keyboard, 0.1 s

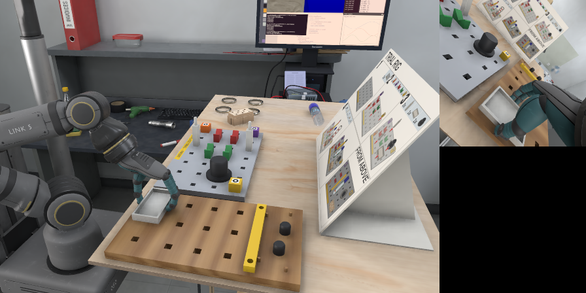R -129 408 580, 0 100 0, 97 0 -23, 51, tips 13 5 105, 18 69 105, 3 68 105. Base. Camera 438, 0 44 90, 100 1 0

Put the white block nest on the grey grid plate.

> r1 x1 thumb 0 1 0 middle 0 -1 0
